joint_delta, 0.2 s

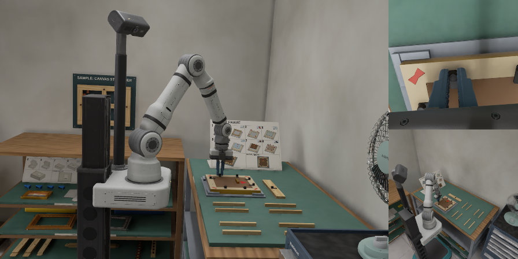R joints -37 29 122 0 30 124, 413 264 61, 0 0 -100, 100 5 0, 10. Torso joints 525. Base. Camera 217 -1526 567, 3 99 -16, 100 -2 5

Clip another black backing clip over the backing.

R500506500500495500490 B500500500
